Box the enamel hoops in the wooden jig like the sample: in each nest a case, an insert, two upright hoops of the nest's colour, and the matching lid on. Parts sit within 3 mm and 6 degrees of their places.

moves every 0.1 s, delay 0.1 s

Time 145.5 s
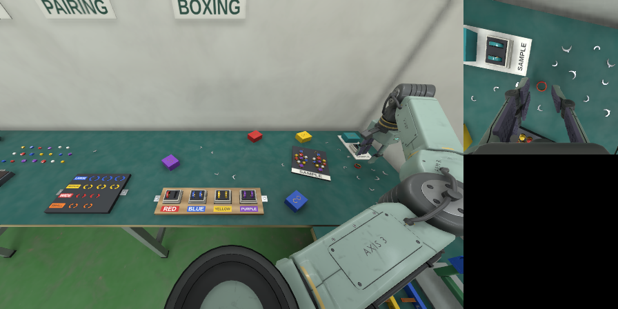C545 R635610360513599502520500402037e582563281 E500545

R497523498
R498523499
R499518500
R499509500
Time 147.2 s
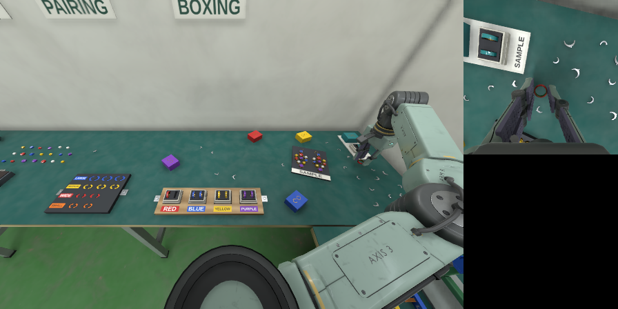C545 R633614359513599504522501402023e584565277 E500545

R450488484499487502500
R443493481500486502500
R440495480499486502500
R440496480499486502500e504501472
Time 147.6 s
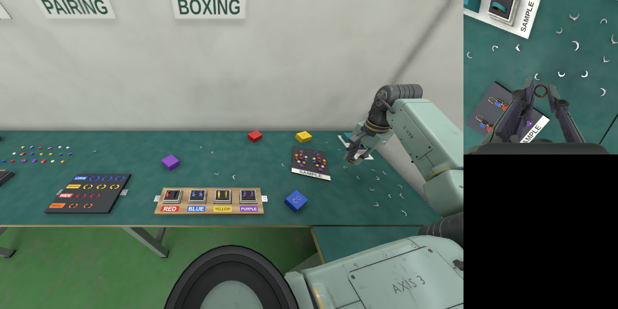C545 R614608353512599505537500407023e587561263 E500545

R438497480499486503500
R439498481499487503500
R439498481498487502500
R440498481498487502500
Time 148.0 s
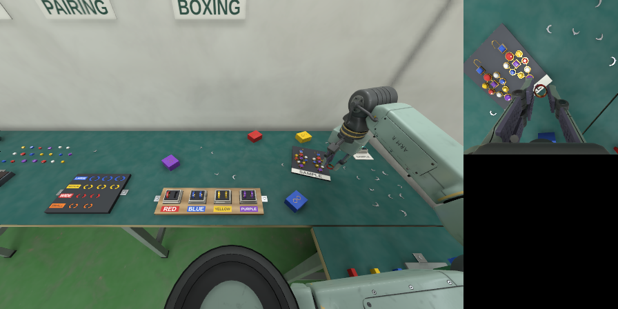C545 R588606345509599506555500416023e588561252 E500545

R439499481499487503500
R440499481499487503500
R439499481498487502500
R438499482498487502500
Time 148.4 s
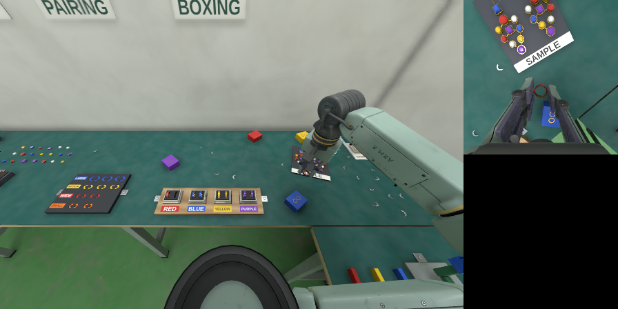C545 R563606336506600507570500428023e588560248 E500545

R437500482498487502500
R438500481498487502500
R439500481499487502500
R439500482499487502500
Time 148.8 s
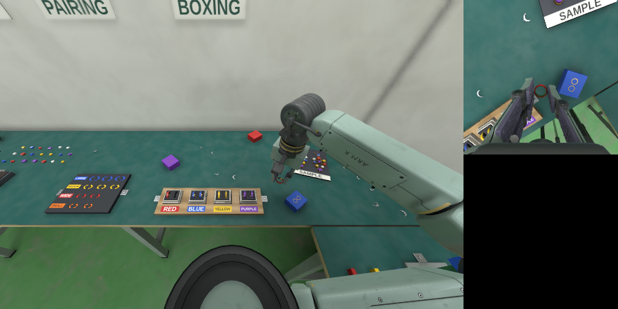C545 R537605328504600505582499443023e588558253 E500545

R438500482498487502500
R438501482498487502500
R439501482498487501500e485484544
R439501481498486501500e480480547
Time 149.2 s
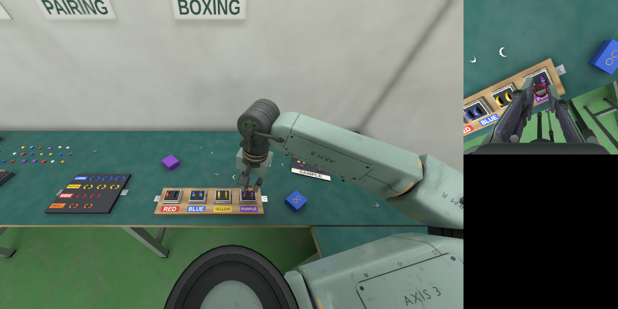C545 R512605320502600504591500459023e585554267 E500545

R437501480498486502500
R438502480498486502500e469490559
R440503481498486502500e461501565
R442503481498485502500e456500561
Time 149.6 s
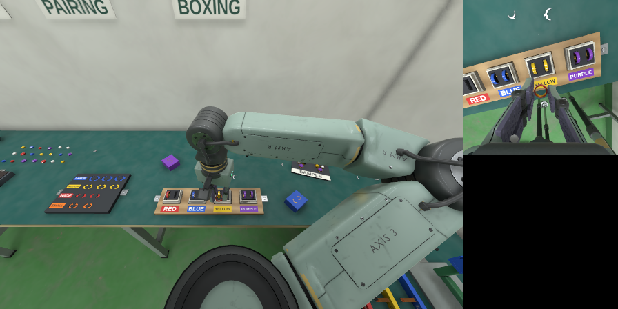C545 R486606311501600502598499478023e573546289 E500545

R447504481499485502500e454504555
R461507486499489501500e463513545
R477510492499493501500e477515528
R489507497
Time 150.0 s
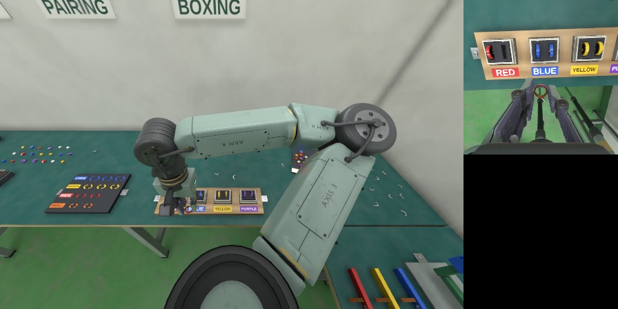C545 R466608304501600501600499498023e555548312 E500545

hold
hold
hold
R500510499
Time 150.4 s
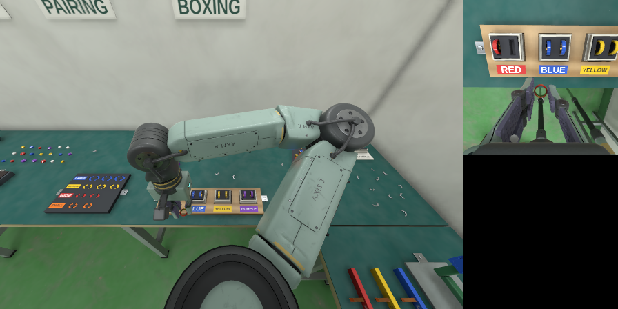C545 R463610303500600500600500500023e553550315 E500545

R500519499
R500519499
R500514499
R500510499
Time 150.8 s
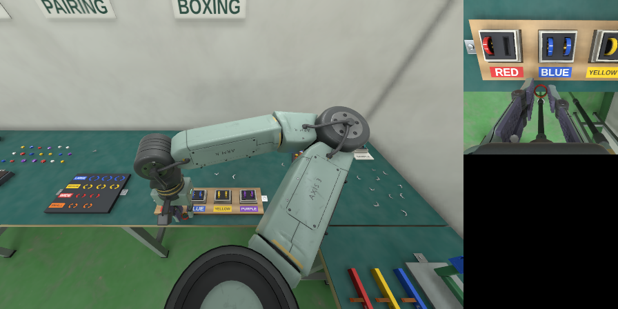C545 R463616302500600500600500500023e552552316 E500545

R500507501
R500504503
R500501505
R500498505
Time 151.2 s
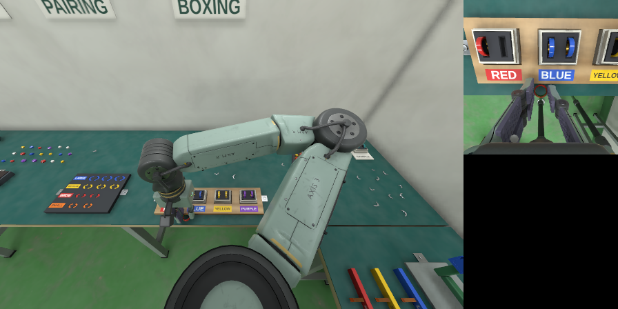C545 R463619303500600500600500500023e552553316 E500545

R500496504
R500496505
R500497506
R500498507
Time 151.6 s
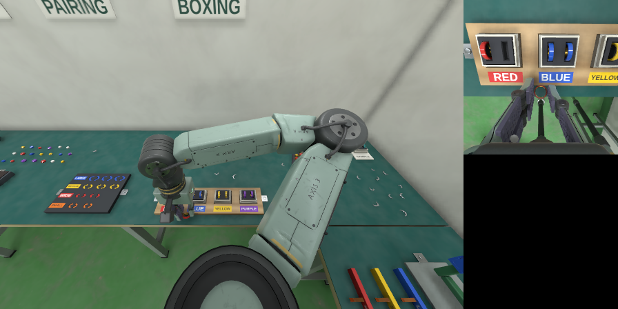C545 R463617305500600500600500501023e553553316 E500545

R500500507
R500501507
R500501507
hold
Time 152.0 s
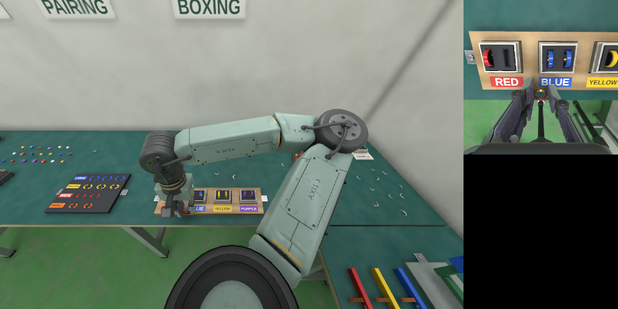C545 R463617307500600500600500501023e553553316 E500545

R500499502
R500488500
R500478500500501500500
R498477502500510500500
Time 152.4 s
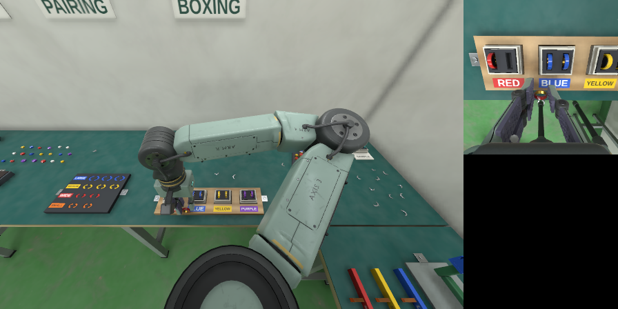C545 R463614308500600500600500500023e553553315 E500545

R496482505500521500500
R493487508500530500500e493494503
R492492510500535500500e492496505
R491496510500536500500e491499507
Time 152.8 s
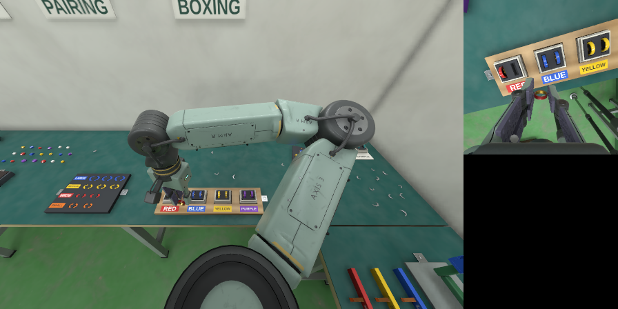C545 R461607310500600500595500468023e552548315 E500545

R491497510500536500500e491500507
R491498510500536500500e491497505
R491498511500536500500e490502507
R491499511501536500500e491499505
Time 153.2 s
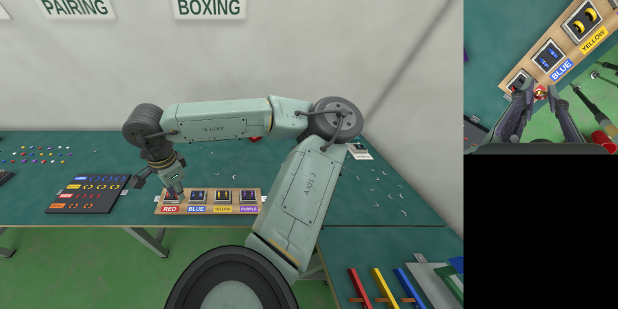C545 R457606315500600500565500424023e548547317 E500545

R491500510501537500500e492501506
R492501509500535500500e492502506
R493502507500531501500e494499503
R495505505501523500500e496496501
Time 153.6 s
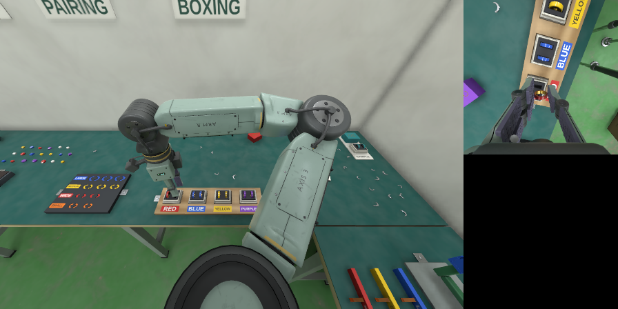C545 R453606319500600500519500402023e544548320 E500545

R498506503501514500500e498497500
R499505501500506500500
hold
hold
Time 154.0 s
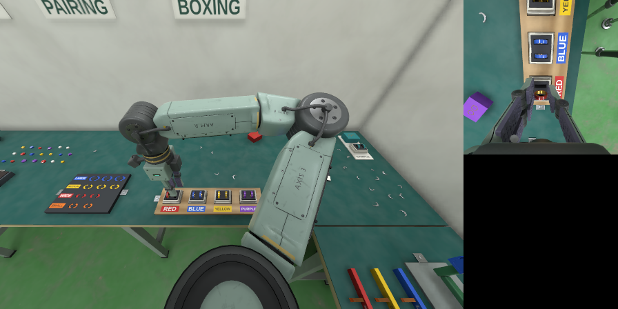C545 R452608320500600500501500400023e543547320 E500545

hold
R500509501
R500517502
R500515502500499500500
R500509501
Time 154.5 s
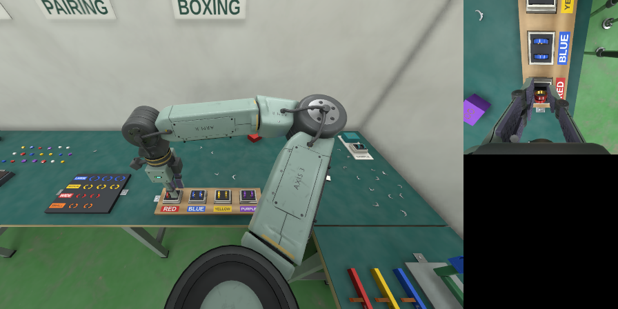C545 R452611320500600500501500400023e543548321 E500545

R500506500
R500505500
R500504500
hold
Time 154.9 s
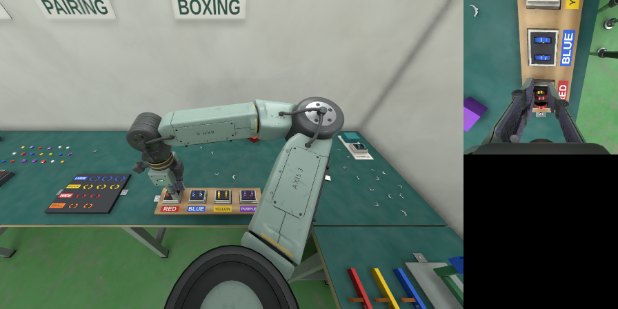C545 R452615321500600500502500400023e543550321 E500545

hold
hold
R500499500500500500509
hold
hold
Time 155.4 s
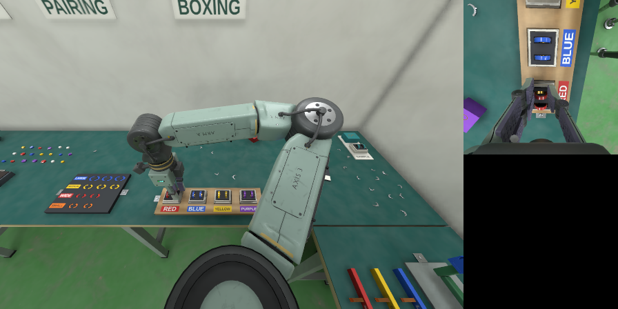C545 R452615320500600500502500400023e543550322 E500545

hold
R499494502500502500500
R497484506500504500500
R491479520500511500529e492495503
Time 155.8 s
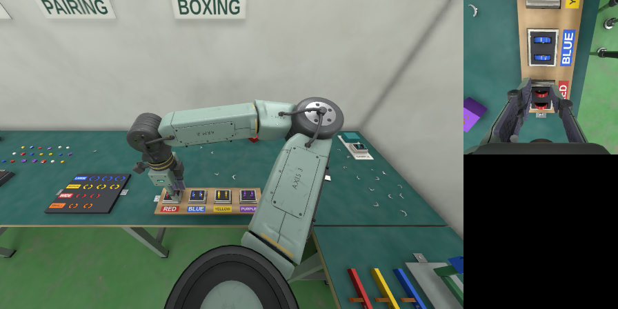C545 R452614321500600500501500400032e543549321 E500545

R482483538500520500500e482507513
R476491552500526500500e473507516
R474497557500528500500e469500514
R474499557501529500500e467498513
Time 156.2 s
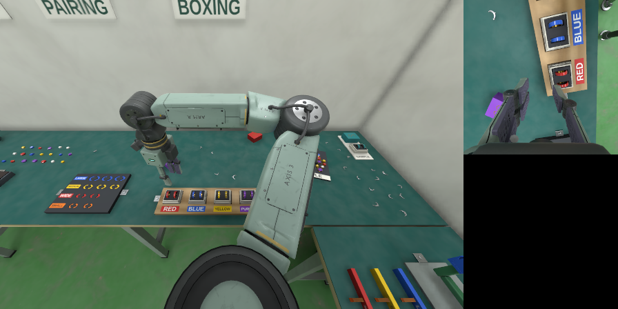C545 R446607335500600500475500403045e535550325 E500545

R474502556501528500500
R480508544501523500500
R487512529501517500500
R494511515502510501500
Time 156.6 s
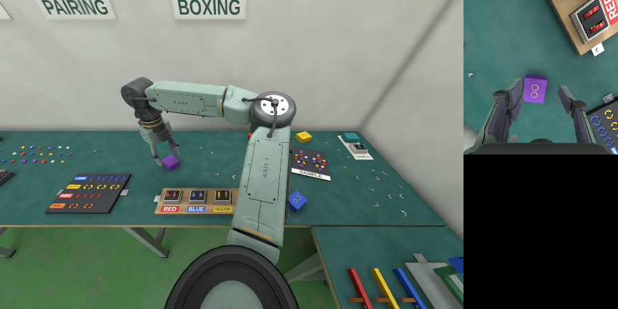C545 R435608357501600499440499420061e521550330 E500545

R497506506
R500502501
hold
R500500500500500500500
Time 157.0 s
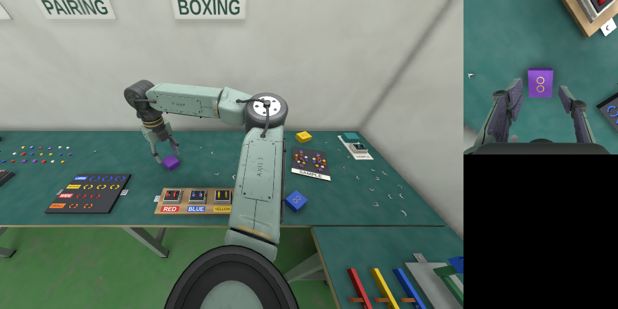C545 R434611361500600500433500425061e519552331 E500545

hold
hold
R500507501
R500514501
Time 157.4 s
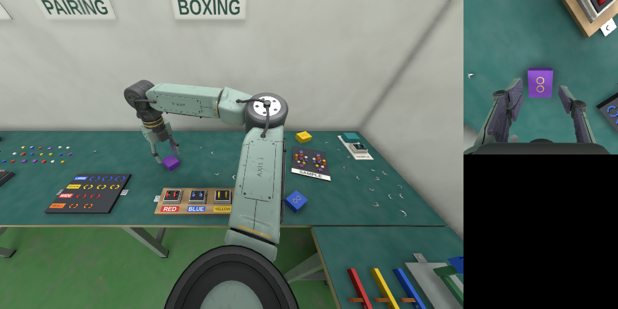C545 R434611361500600500433500425061e519552331 E500545

R500515501
R500512500
R500511500
R500511500500500500484
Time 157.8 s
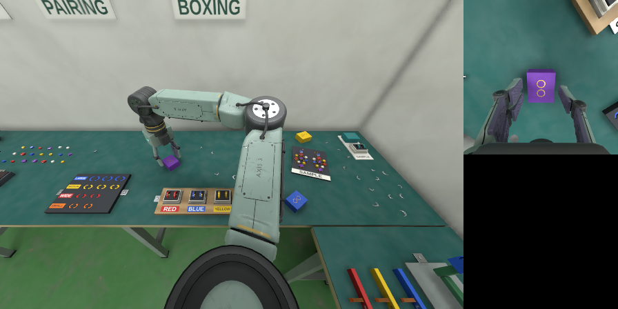C545 R434617361500600500433500425061e519554332 E500545

R500507500
hold
hold
hold
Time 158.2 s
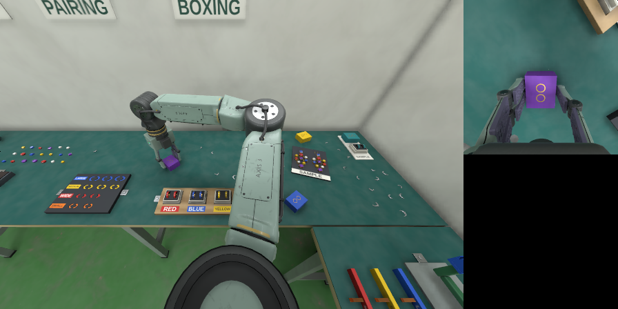C545 R434620361500600500434500425049e519556333 E500545

hold
R500497500
R500487500
R502475499500499500500
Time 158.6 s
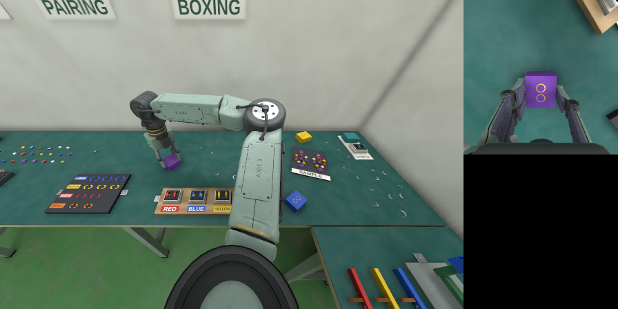C545 R434619361500600500434500425047e519555332 E500545

R510471495500497500500
R520474489500494500500
R536480482500489500500
R549487475499486499500
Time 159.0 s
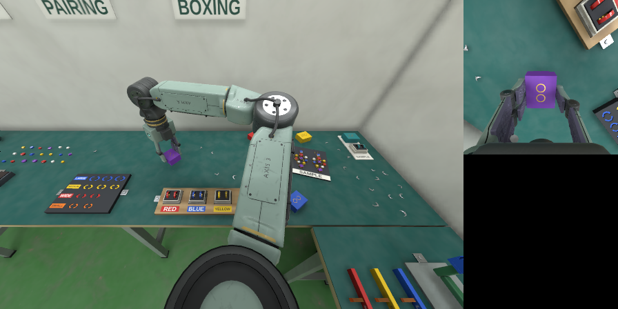C545 R439608358499600501438500421047e524550330 E500545

R557492471499486499500
R557495470499486500500
R557497471499486500500
R556498471499486499500
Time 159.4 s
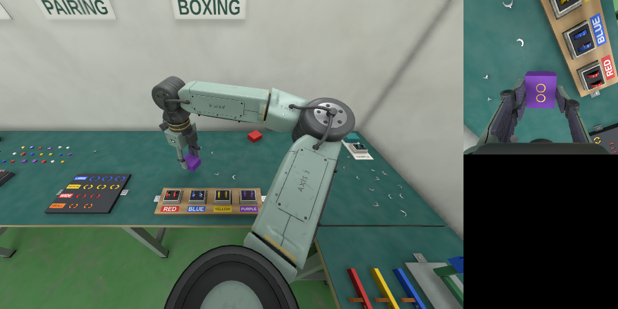C545 R463604346499600501456500410047e546549319 E500545

R557499470499486499500
R558499470499486500500
R557500471499486500500e544522452
R557501471499485499500e540514444
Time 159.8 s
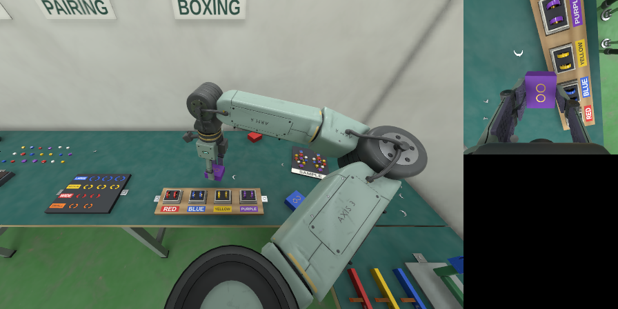C545 R487603334499600501475501403047e568553301 E500545

R556503471499485499500e535507437
R551504473499486499500e528502436
R537507480499489500500e517499449
R522510488499492500500e509502469
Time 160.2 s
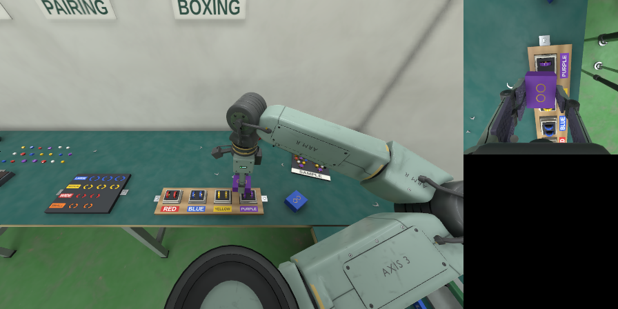C545 R509604323500600501495501400047e583558276 E500545

R511508495499496499500
hold
hold
hold
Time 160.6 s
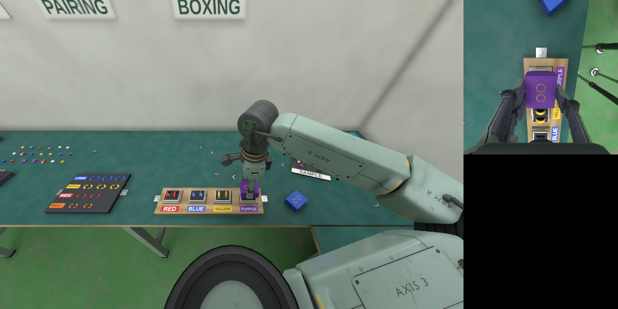C545 R513607321500600500501500400047e585559268 E500545

R500510500
R500519500500499500500
R500518500
R500511500
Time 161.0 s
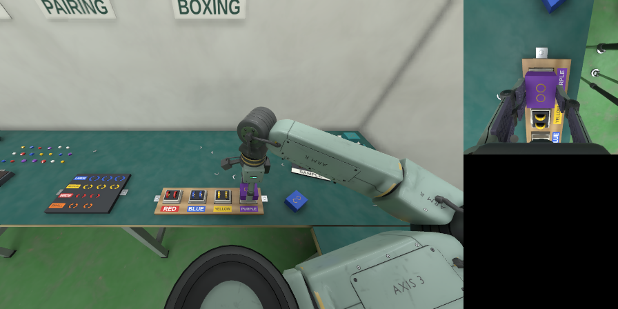C545 R513612321500600500501500400047e586560268 E500545

R500507500
R500506500
hold
hold
